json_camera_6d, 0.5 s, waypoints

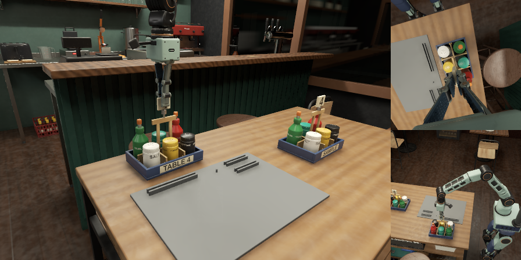R -100 -94 753, -3 93 37, -62 -31 72, 7. Base. Camera 416, 2 -93 -37
{"arm": {"position": [-0.100, -0.094, 0.753], "rotation": [-0.784, 0.209, -0.584, -0.620, -0.308, 0.722], "gripper": 0.007}, "base": [0.000, 0.000, 0.000]}

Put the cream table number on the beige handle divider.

{"arm": {"position": [-0.100, -0.089, 0.755], "rotation": [-0.779, 0.212, -0.591, -0.627, -0.306, 0.716], "gripper": 0.000}, "base": [0.000, 0.000, 0.000]}
